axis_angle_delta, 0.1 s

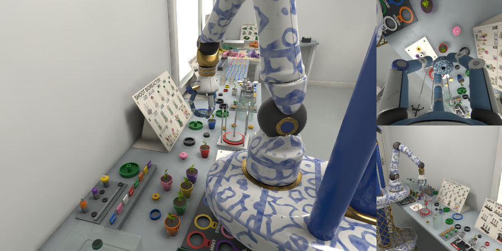R 332 -178 234, 2 2 -100, 69 -72 0, 39, tips 0 -24 144, 27 11 146, -27 12 146. Base. Camera 47 539 602, 39 -78 -48, -90 -44 -2

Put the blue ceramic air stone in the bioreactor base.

position: -1.9 -6.3 1.0; rotation: -0.08 0.07 -0.99 11.6; gripper: 2.4; thumb: 0.0 0.0 0.0; index: -1.1 -0.2 -0.4; middle: 1.1 -0.2 -0.3
base: 0.0 0.0 0.0
